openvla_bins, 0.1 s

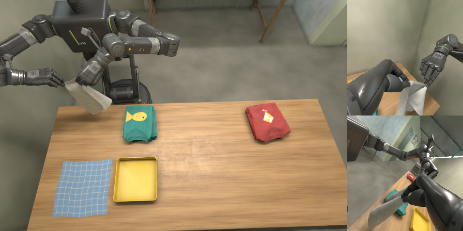R -509 -150 853, 37 28 89, 88 -40 -24, 0, tips 7 44 124, 17 50 125, 6 46 62, -10 43 56, -22 42 51. L -408 -152 799, -71 26 65, 22 -80 56, 0, tips 16 -41 126, 17 -51 125, 7 -45 63, -10 -43 56, -22 -42 51. Base. Camera 1074, -1 -42 -91

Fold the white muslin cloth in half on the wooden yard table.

132 131 132 132 130 129 1 128 128 128 128 128 128 128 128 128 128 128 128 128 128 128 128 128 128 128 128 128 0 128 128 128 128 128 128 128 128 128 128 128 128 128 128 128 128 128 128
